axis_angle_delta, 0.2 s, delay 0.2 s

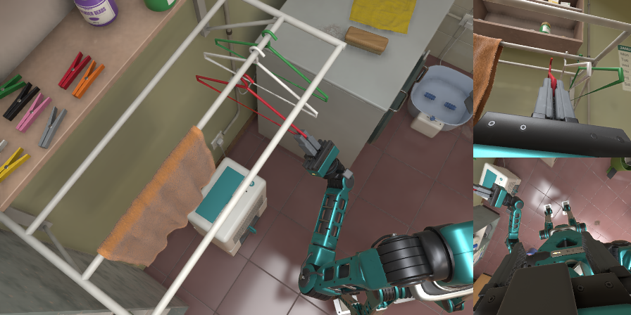R 281 39 1434, 0 0 -100, 0 -100 0, 94. L 414 342 1117, 50 50 70, 71 -71 0, 7. Camera 24 530 2088, 35 -1 -94, -19 -98 -7

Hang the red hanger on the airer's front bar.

left position: -5.8 -4.6 4.0; rotation: 0.57 -0.81 0.16 0.2; gripper: 0.0
